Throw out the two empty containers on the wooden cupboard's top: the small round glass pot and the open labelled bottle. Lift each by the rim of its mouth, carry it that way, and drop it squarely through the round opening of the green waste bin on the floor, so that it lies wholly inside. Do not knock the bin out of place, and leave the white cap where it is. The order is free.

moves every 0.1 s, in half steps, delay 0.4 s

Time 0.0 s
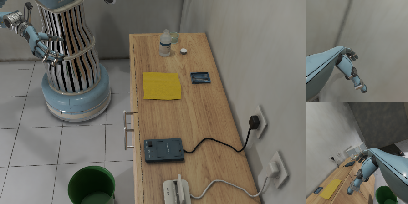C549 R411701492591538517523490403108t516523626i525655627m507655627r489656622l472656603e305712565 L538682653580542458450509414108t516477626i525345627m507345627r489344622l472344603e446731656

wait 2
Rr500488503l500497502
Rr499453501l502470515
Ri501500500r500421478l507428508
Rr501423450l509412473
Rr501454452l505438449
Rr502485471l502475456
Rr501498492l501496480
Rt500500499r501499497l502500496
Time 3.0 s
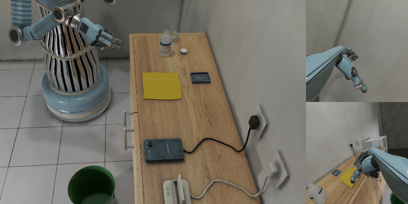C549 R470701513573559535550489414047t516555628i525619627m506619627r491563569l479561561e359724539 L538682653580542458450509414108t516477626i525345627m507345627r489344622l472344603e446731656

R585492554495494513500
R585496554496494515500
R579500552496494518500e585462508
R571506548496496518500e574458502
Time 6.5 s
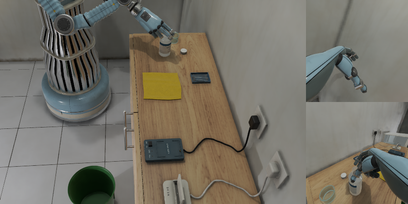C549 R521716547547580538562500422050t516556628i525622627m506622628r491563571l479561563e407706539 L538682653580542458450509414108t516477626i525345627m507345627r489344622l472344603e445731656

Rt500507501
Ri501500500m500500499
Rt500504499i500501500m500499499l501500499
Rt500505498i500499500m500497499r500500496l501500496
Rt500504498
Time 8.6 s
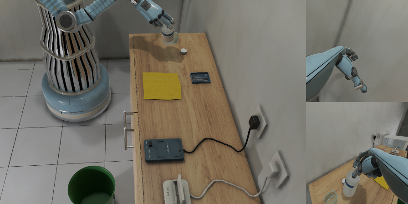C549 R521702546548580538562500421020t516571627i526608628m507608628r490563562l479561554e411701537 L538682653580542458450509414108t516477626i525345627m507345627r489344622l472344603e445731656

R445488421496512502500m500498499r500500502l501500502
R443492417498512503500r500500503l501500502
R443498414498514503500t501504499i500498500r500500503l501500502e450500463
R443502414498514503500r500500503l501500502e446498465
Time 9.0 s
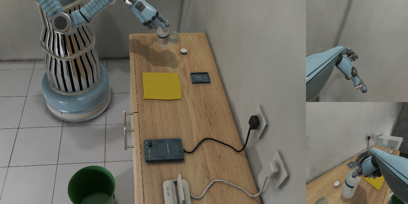C549 R512699533550580533555500417020t516571627i526608628m507608628r490563563l479561556e405700530 L538682653580542458450509414108t516477626i525345627m507345627r489344622l472344603e446731656

R441506416498512503500l501500502e445502470
R441510416496512502500r500500502l501500502e444504474
R444514416497512500500r500500502e442504477
R444518418499510502500
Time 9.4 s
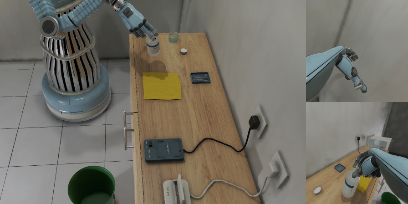C549 R500698514551582526547499412021t516571627i526608628m507608628r491563566l479561558e394701523 L538682653580542458450509414108t516477626i525345627m507345627r489344622l472344603e445731656

R442522419498510503500l501500501
R443526417498512503500
R444528418496512502500
R445532421496512502500e446500491
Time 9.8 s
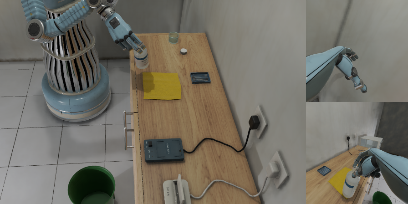C549 R487701496552583520539498408021t516571627i526608628m507608628r491563569l479561560e381702518 L538682653580542458450509414108t516477626i525345627m507345627r489344622l472344603e446731656

R445534421497512500500
R445538421499510502500r500500501
R445540424499510502500
R447542425496512502500
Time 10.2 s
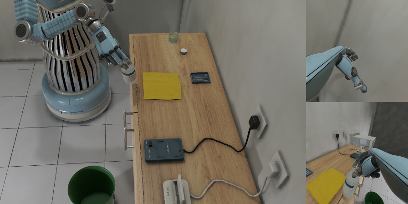C549 R474708477552584514531497405021t516571627i526608628m507608628r491563569l479561561e369702515 L538682653580542458450509414108t516477626i525345627m507345627r489344622l472344603e445731656

R447546425496512502500
R450552428496510502500e472500501
R450554428496510502500
R450556431499510502500
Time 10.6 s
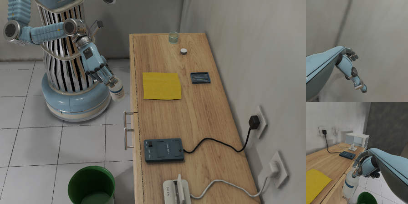C549 R462717460552585509524496403021t516571627i526608628m507608628r491563570l479561561e360703515 L538682653580542458450509414108t516477626i525345627m507345627r489344622l472344603e445731656

R452560435499510502500
R455566437496512502500
R458570440496512502500
R462574445496512502500
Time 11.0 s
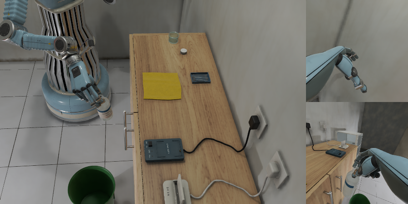C549 R451729444551586504517494402021t516571627i526608628m507608628r491563570l479561561e355703516 L538682653580542458450509414108t516477626i525345627m507345627r489344622l472344603e446731656

R464580449496512502500
R469582458496510502500
R477578467498510503500
R486570479498510503500
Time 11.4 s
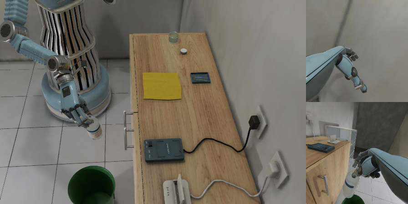C549 R441744430550587498510493401021t516571627i526608628m507608628r491563570l479561561e357705517 L538682653580542458450509414108t516477626i525345627m507345627r489344622l472344603e446731656

R493562487496508502500
R498550493496506502500
R503536500499504502500
R505522504
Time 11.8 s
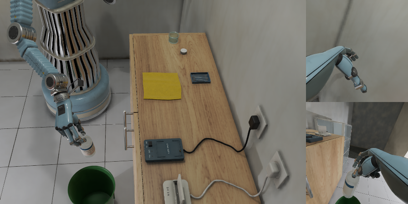C549 R435761422548587494503491400021t516571627i526608628m507608628r491563570l479561561e365707519 L538682653580542458450509414108t516477626i525345627m507345627r489344622l472344603e446731656

R503508502
R500502503500502500500
hold
hold
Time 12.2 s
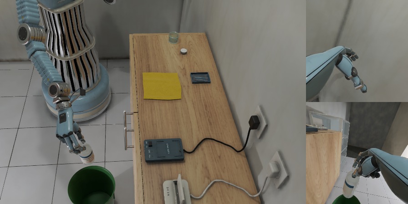C549 R435770421547588491500490401021t516571627i526608628m507608628r491563570l479561561e373708521 L538682653580542458450509414108t516477626i525345627m507345627r489344622l472344603e446731656

R500502500 L500502500e498504493
R500512500e500512500 L500510500e494514472
R500524500e499528502 L500520500e501522496
R500534500e498544503 L502534497502500501500e516526548
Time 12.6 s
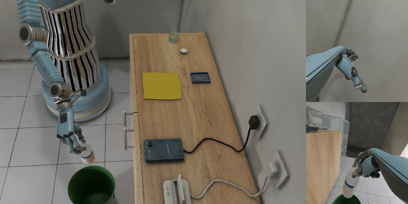C549 R435770421547588491500490401021t516571627i526608628m507608628r491563570l479561561e374708521 L538682653580542458450509414108t516477626i525345627m507345627r489344622l472344603e446731656

R499540502e496554505 L504550498503500502500e512534550
R499550502502500501500e501558506 L508566496503500505500e497542520
R498556499e506556505 L509572492503500505500e489548504
R501546498e500556503 L507564495503500505500e494546501
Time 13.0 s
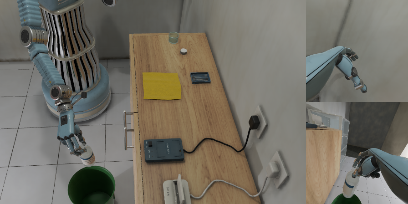C549 R435775421547588491500490401021t516571627i526608628m507608628r491563570l479561561e374714521 L538687652580543458450509414108t516477626i525345627m507345627r489344622l472344603e446735658

R500538500e495558503 L505556497502500504500e500544500
R499540502e493556505 L507554495503500502500e502542501
R499542502e495556503 L507558495505500504500e500544500
R500542500e498556503 L507560495503500505500e498544499
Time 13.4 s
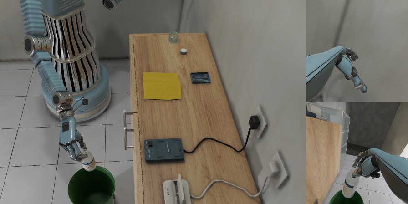C549 R435788421547588492500491400021t516571627i526608628m507608628r491563570l479561561e374726522 L540703651578548460450510414108t516477626i525345627m507345627r489344622l472344603e445745660

R500540500e496554502 L507556495503500505500e501542498
R500540500e498552503 L507558495503500505500e500542500
R500538500e498552503 L505556497503500505500e499542502
R502540501e498552503 L504558495503500505500e499542502
